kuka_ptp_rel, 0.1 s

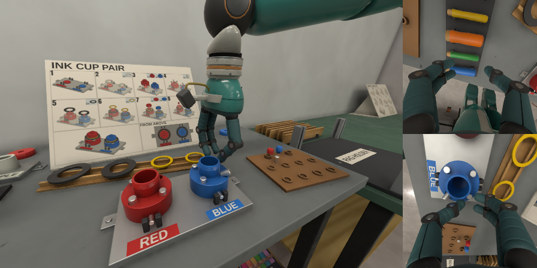R joints 94 66 -82 119 -92 77 -117, 417 -169 74, 7 0 -100, 98 20 7, 15, tips 0 -17 145, 12 16 147, -12 14 146. L joints 84 77 -65 121 -85 89 -10, 396 248 114, -1 2 -100, 29 -96 -2, 53, tips 0 36 146, 12 -35 146, -12 -35 146. Torso joints 468. Base. Head -23 20. Camera 193 -37 209, 86 -37 -34, -40 -92 0

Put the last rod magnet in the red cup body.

R: PTP_REL {A1 0.43, A2 1.42, A3 0.43, A4 0.38, A5 0.91, A6 0.88, A7 3.36}
R: GRIP(16.7)
L: GRIP(53.3)
